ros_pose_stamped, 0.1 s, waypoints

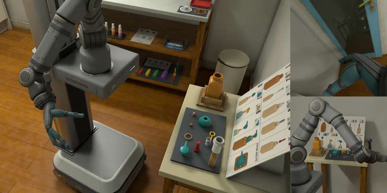R 287 -402 195, 92 26 -30, 15 -93 -33, 81, tips 13 -10 103, 18 89 104, 3 90 105. Base. Camera 711 -759 812, -34 65 -68, 87 49 3
pose: {position: {x: 0.2871, y: -0.4022, z: 0.1948}, orientation: {x: -0.805, y: 0.034, z: -0.563, w: 0.183}}
gripper: {position: 0.0806}
thumb: {thumb_x: 0.0126, thumb_y: -0.0103, thumb_z: 0.1033}
index: {index_x: 0.0178, index_y: 0.0890, index_z: 0.1043}
middle: {middle_x: 0.0034, middle_y: 0.0896, middle_z: 0.1053}
base: {forward: 0.0000, left: 0.0000, turn_left: 0.000}

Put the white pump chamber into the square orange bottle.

pose: {position: {x: 0.4016, y: -0.3847, z: 0.1710}, orientation: {x: -0.842, y: -0.010, z: -0.506, w: 0.185}}
base: {forward: 0.0001, left: 0.0001, turn_left: 0.000}
